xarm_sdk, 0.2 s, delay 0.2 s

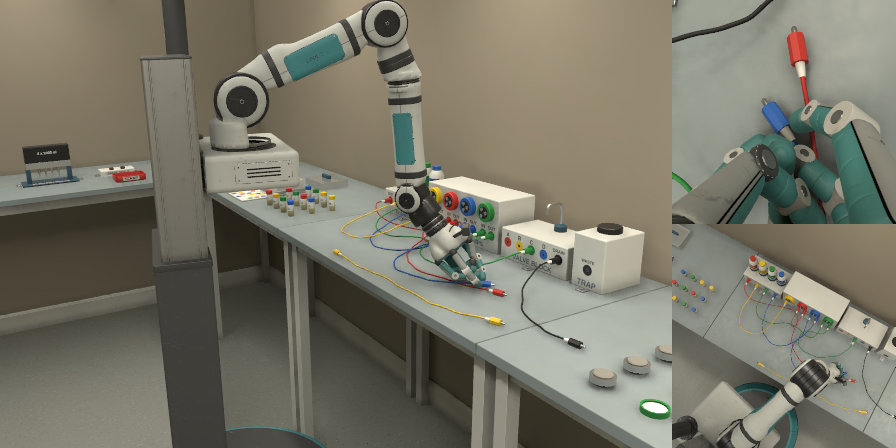R 576 -141 13, 49 -41 -77, -59 50 -64, 20, tips 0 30 94, 19 -6 146, -4 -9 131, 7 -13 112, -19 -7 146. Base. Camera -125 -1477 578, 25 93 -27, 96 -27 -3
arm.set_servo_cartesian([576.2, -140.7, 12.6, -140.3, 0.0, -130.4])
arm.set_gripper_position(108)
arm.move_thumb(0.0, 29.6, 94.0)
arm.move_index(19.4, -6.0, 146.4)
arm.move_middle(-3.9, -9.2, 130.7)
arm.move_ring(6.8, -12.7, 111.9)
arm.move_little(-18.7, -6.7, 146.3)
base.move(0.0, 0.0, 0.0)

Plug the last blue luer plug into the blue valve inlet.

arm.set_servo_cartesian([571.8, -142.7, 12.5, -140.3, 0.1, -125.2])
arm.set_gripper_position(122)
arm.move_thumb(0.0, 27.2, 98.0)
arm.move_index(20.1, -6.4, 146.3)
arm.move_middle(-7.5, -11.5, 126.5)
arm.move_ring(10.5, -14.4, 106.0)
arm.move_little(-19.2, -6.4, 146.8)
